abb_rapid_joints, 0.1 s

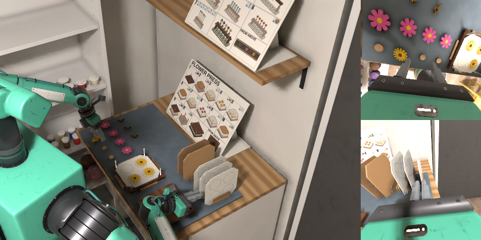R joints 23 34 -63 111 -40 -81 -93, 586 -193 108, 92 -29 -26, -30 -96 0, 6. L joints 76 60 -102 93 91 -53 19, 594 358 81, 12 -25 -96, -20 -95 23, 55. Torso joints 770. Base. Camera -283 -822 1366, 59 49 -64, 64 -77 0
T_ROB_R: MoveAbsJ [23.1,34.0,-63.4,110.6,-39.6,-80.5,-92.8], vmax, fine, tool0;
T_ROB_R: g_MoveTo 5.5;
T_ROB_L: MoveAbsJ [75.8,60.3,-101.6,92.8,91.1,-52.7,19.4], vmax, fine, tool0;
T_ROB_L: g_MoveTo 55.2;
Set_torso [769.6];
Set_base [0.0,0.0,0.0];

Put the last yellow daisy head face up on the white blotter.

T_ROB_R: g_MoveTo 7.8;
T_ROB_L: MoveAbsJ [73.1,62.3,-99.8,87.4,96.9,-50.5,9.5], vmax, fine, tool0;
Set_base [-0.2,0.0,0.0];
